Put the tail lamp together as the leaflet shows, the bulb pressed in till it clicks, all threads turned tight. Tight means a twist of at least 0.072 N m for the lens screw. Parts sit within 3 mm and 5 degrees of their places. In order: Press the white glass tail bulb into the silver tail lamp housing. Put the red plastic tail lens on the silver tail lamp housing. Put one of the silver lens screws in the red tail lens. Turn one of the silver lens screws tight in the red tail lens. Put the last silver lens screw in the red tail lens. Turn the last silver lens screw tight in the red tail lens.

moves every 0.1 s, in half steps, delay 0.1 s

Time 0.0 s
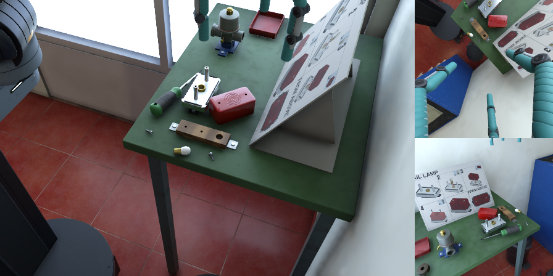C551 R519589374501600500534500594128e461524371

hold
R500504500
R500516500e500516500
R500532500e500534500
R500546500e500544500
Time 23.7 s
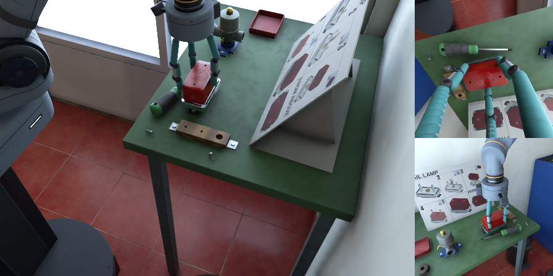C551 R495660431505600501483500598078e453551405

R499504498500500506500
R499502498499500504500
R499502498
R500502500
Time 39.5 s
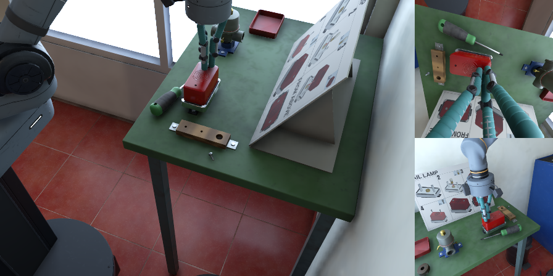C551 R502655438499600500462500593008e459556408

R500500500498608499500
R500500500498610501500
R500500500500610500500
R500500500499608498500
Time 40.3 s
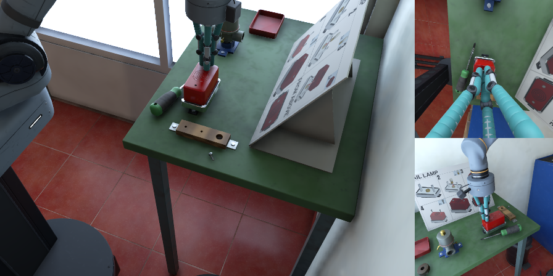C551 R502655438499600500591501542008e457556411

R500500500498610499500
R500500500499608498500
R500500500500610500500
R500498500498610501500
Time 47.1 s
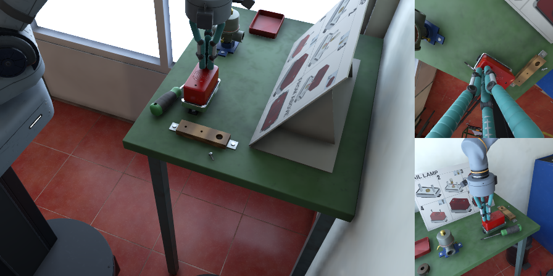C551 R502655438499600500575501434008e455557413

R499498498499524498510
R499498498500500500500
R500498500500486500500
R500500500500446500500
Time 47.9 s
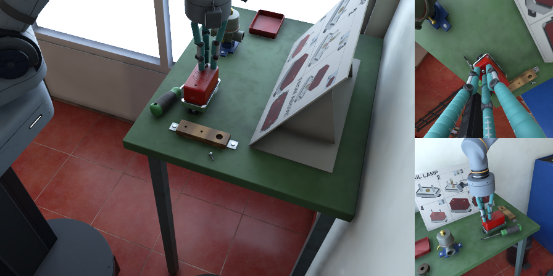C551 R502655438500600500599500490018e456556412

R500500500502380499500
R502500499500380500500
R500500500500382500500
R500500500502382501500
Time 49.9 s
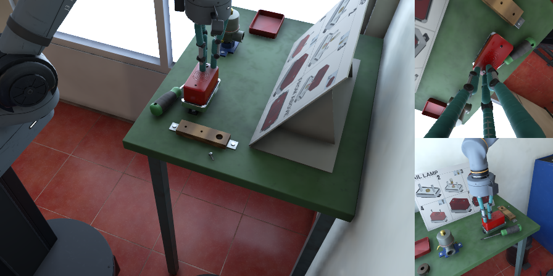C551 R502655438500600500464500407018e461557403

R500500500502390499500
R500500500500432500500
R500500500500476500500
hold
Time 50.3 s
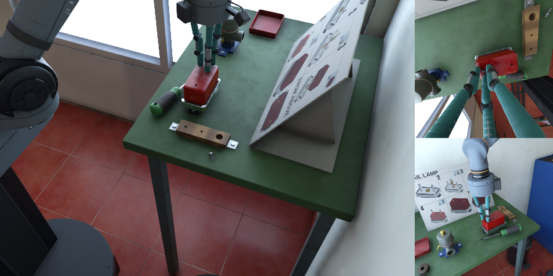C551 R502655438500600500516500401018e461558402

R500500500
R500500500500500500482
R501500502500504500500
R500500500500514500500
R500500500500554500500
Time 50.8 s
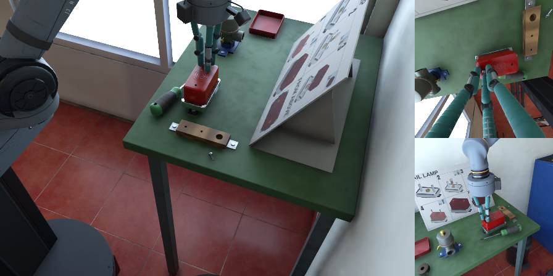C551 R502655438500600500515500401013e461558402

R500500500500596500500
R500500500498614501500
R500500500498618501500
R500500500500620500500
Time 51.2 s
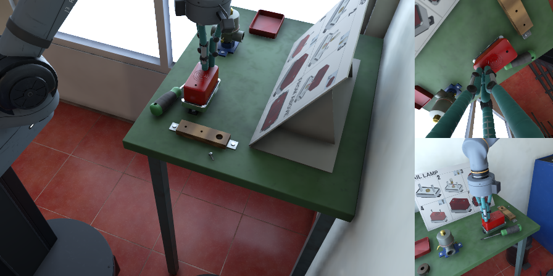C551 R502655438500600500457500410008e461557403

R500500500500620500500
R500500500500618500500
R500500500498618501500e493494512
R500500500498618501500
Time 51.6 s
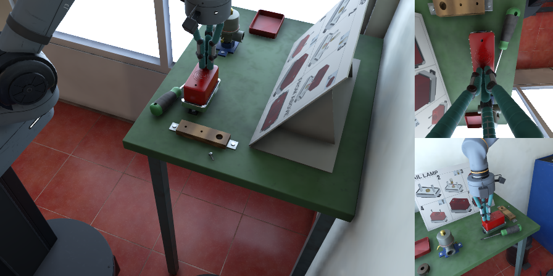C551 R502655438500600500403500477008e461557404

R500500500498618499500
R500498500498618499500
R500498500500620500500
R500498500500620500500
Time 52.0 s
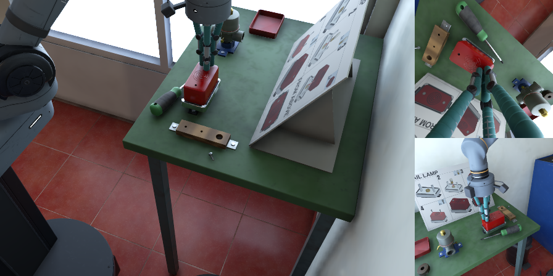C551 R502655438500600499420500560008e460556407

R500498500499618498500
R500498500498620499500
R500498500498618501500
R500498500498618501500
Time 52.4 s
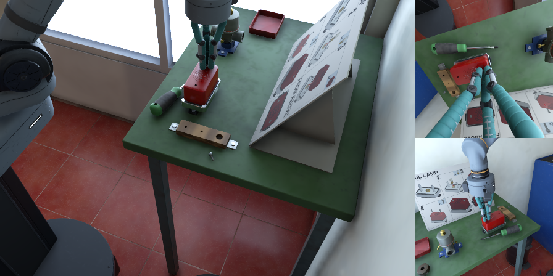C551 R502655438500600500509500600008e459556409

R500498500499618498500
R500498500498618499500
R500498500498618501500
R500498500498618501500e488504514
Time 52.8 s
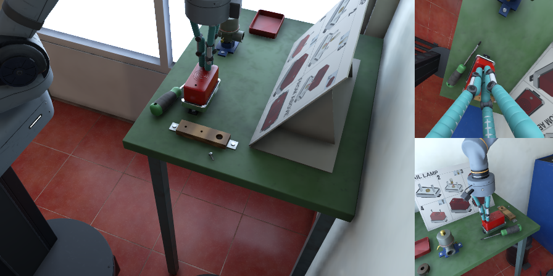C551 R502655438499600500583501556008e457556410

R500498500499618498500
R500498500498618499500
R500498500498618501500
R500498500498620501500
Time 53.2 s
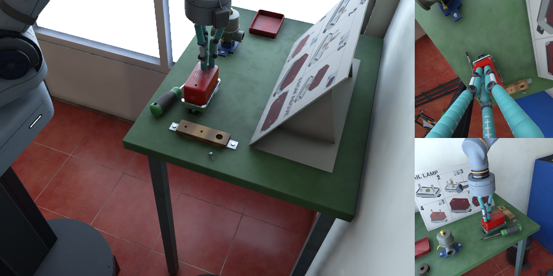C551 R502655438500600500599500483008e455556412

R500498500498612501500
R500498500498570501500
R500498500500524500510
R500498500500500500500
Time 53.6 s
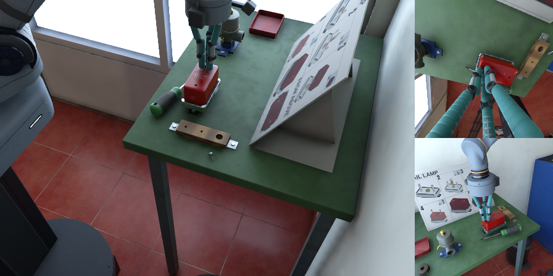C551 R502655438500600500560500420008e454557414

R498500499500486500500
R498502501500446500500
R500500500500404500500
R502500499502384499500
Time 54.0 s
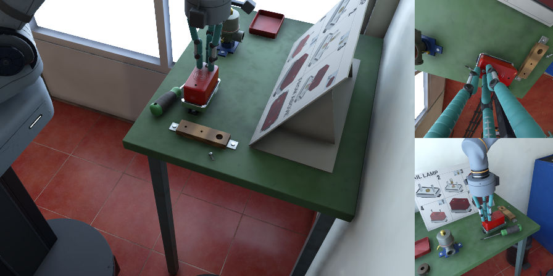C551 R501655438500600500573500431018e455557413

R500500500502380499500
R498500501501382502500
R500500500501380502500
R502500499502382501500
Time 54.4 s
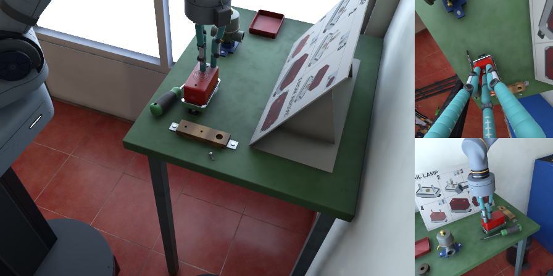C551 R501655438500600500599500512018e456556412

R499500498502382499500
R499500498502382499500
R500500500502382501500
R501500502501382502500
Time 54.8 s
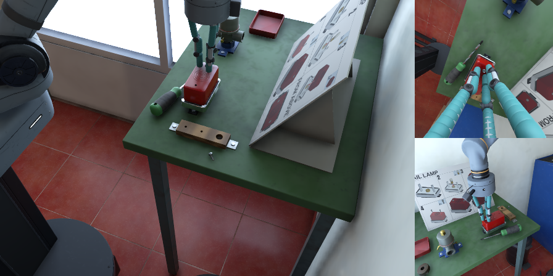C551 R501655438500600500553500585018e457555409

R500500500500382500500
R500500500502382499500
R500500500502382501500
R502500499501382502500
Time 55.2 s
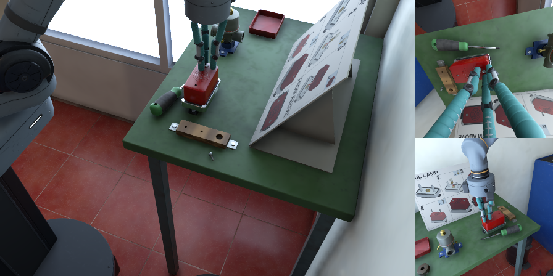C551 R501655438500600500458500591018e459556407

R500500500501380502500
R500500500501382502500
R500500500502382501500
R500500500502382499500
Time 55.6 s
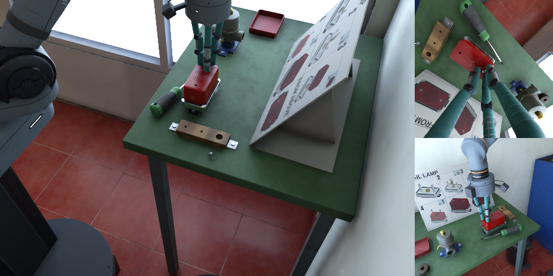C551 R502655438500600499406500535018e460556406

R500500500502382499500
R500500500500382500500
R500500500501380502500
R500500500501380502500
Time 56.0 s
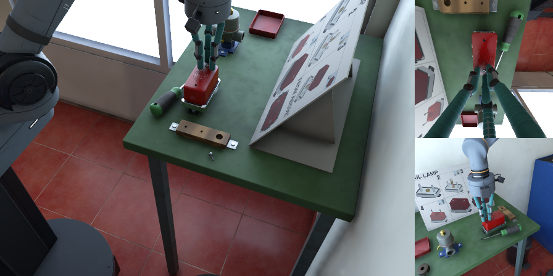C551 R502655438500600500420500440018e461557403

R500500500502382499500
R500500500502382499500e500500500
R500500500500390500500
R501502502500430500500
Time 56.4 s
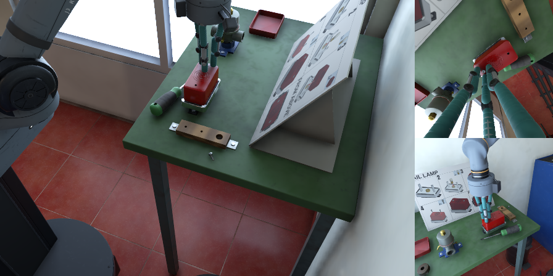C551 R502655438500600500495500400018e461557403

R500504500
hold
hold
R500502500500504500482
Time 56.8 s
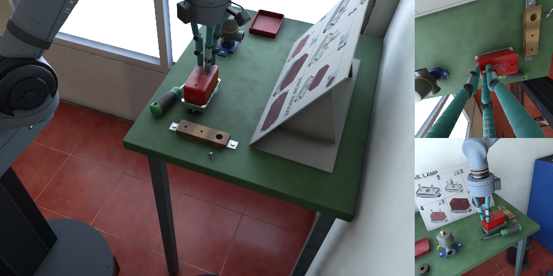C551 R502655438500600500516500401018e461558403

R500502500500514500500
R500502500500554500500
R500502500500596500500
R500500500498616501500
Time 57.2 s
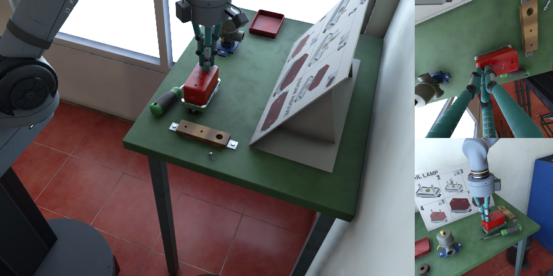C551 R502655438500600500498500400009e461557403

R500500500498620501500
R500500500498618501500
R500500500500618500500
R500500500500618500500
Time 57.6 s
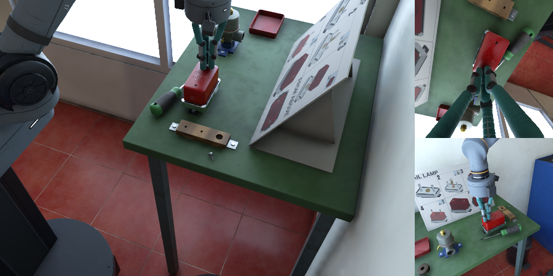C551 R502655438500600499416500446008e461557404

R500500500500620500500
R500500500500620500500
R500500500500618500500
R500500500498618501500
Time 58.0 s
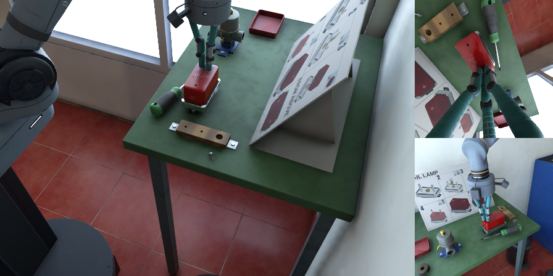C551 R502655438500600500402500522008e460556405

R500500500498618501500
R500500500498620501500
R500500500500620500500
R500500500500618500500
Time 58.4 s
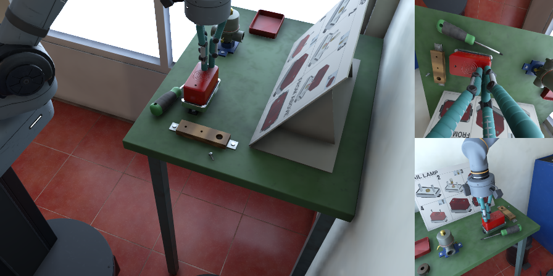C551 R502655438500600499455501589008e459556407

R500500500500618500500e494500514
R500500500500618500500
R500500500500620500500
R500500500500620500500
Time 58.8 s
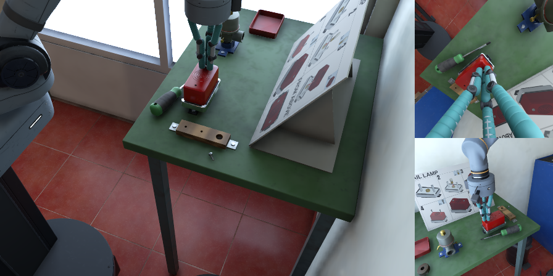C551 R502655438500600500541500591008e458556409

R500500500498620501500
R500500500498618501500
R500500500500618500500
R500500500501620502500
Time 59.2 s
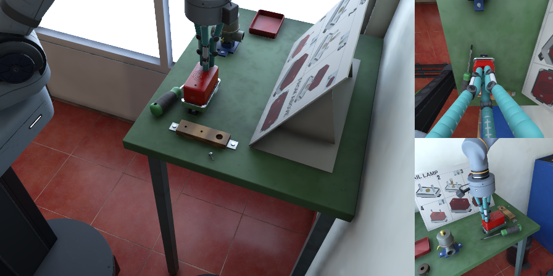C551 R502655438500600500599500515008e456556411

R500500500499618502500
R500500500498618501500
R499500498498612501500
R499500498500572500500
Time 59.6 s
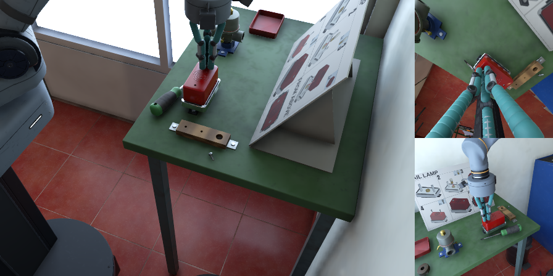C551 R502655438500600500575500433008e455557413

R499500498500526500510
R500498500501500502500
R500496500501486502500
R500498500500446500500
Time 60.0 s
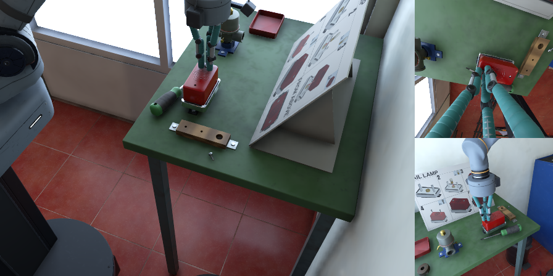C551 R502655438500600500559500420013e455557413

R500500500500404500500
R500500500500382500500
R500500500502380499500
R500500500502380501500
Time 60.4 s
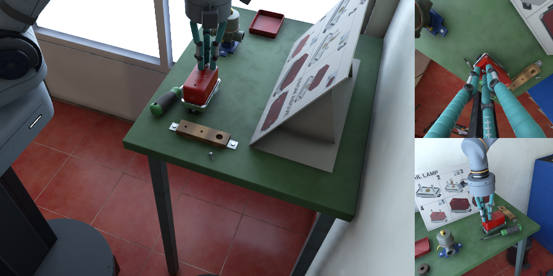C551 R502655438500600500595500467018e456556412

R500500500501380502500
R500500500502382499500
R500500500502382499500
R500498500502382501500
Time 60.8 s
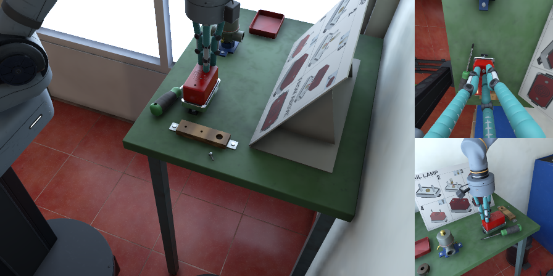C551 R502655438500600500585500553018e457556410

R500500500501380502500e503502497
R502500499500382500500
R499500502502380499500
R500500500502382501500
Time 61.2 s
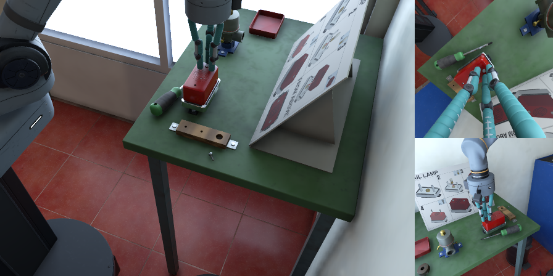C551 R502655438500600499512501599018e458556409

R501500498501380502500
R502500499501380502500
R501500502501380502500
R500500500502382499500
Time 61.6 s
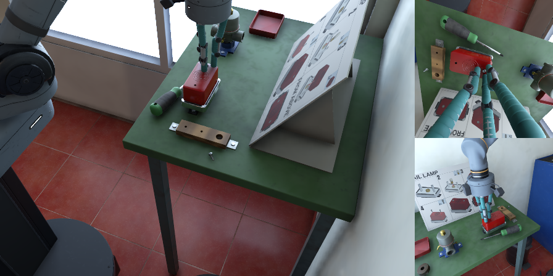C551 R502655438500600499430500571018e459556407

R499500498502382499500
R499500498501382502500
R500500500501380502500
R501502502501380502500
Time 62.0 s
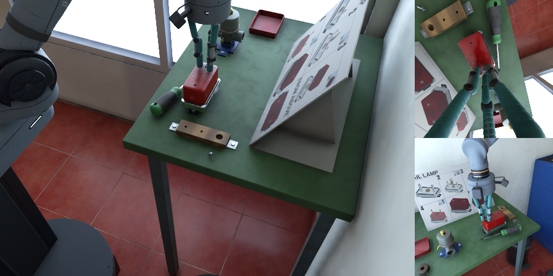C551 R502655438500600500400500491018e460556405

R500500500502382499500
R500500500502380499500
R500500500500388500500
R500502500500432500500
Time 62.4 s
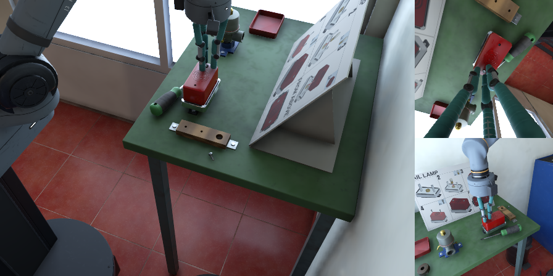C551 R502655438500600500454500411018e461557403

R500504500501474502500
hold
hold
R500504500500502500500
